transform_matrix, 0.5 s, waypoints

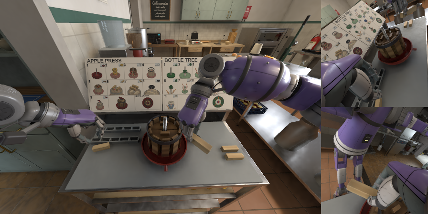R 336 -171 216, -10 -8 -99, -56 83 0, 9, tips 15 29 124, 15 60 126, 7 45 63, -10 43 56. L 417 167 198, 0 0 -100, -57 82 0, 22, tips 15 -28 125, 24 -65 125, 7 -66 125, -10 -40 66. Base. Head -12 38. Camera 137 -18 517, 77 -16 -61, -21 -98 0
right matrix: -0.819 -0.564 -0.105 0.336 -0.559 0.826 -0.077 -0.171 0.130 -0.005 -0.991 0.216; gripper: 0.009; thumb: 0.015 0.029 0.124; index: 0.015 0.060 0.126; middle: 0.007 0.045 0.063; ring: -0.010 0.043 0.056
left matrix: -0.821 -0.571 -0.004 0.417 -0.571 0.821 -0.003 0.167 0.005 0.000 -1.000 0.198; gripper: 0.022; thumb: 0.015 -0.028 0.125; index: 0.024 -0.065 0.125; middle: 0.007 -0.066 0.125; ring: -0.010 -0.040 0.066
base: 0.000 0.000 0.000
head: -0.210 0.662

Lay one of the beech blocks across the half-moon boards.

right matrix: -0.989 -0.132 -0.071 0.423 -0.132 0.991 -0.005 -0.081 0.071 0.004 -0.997 0.252; gripper: 0.000; thumb: 0.017 0.046 0.120; index: 0.019 0.045 0.120; middle: 0.007 0.044 0.063
left matrix: -0.821 -0.572 -0.004 0.417 -0.572 0.821 -0.004 0.167 0.006 -0.001 -1.000 0.198; thumb: 0.015 -0.028 0.124; ring: -0.010 -0.040 0.065
head: -0.208 0.663
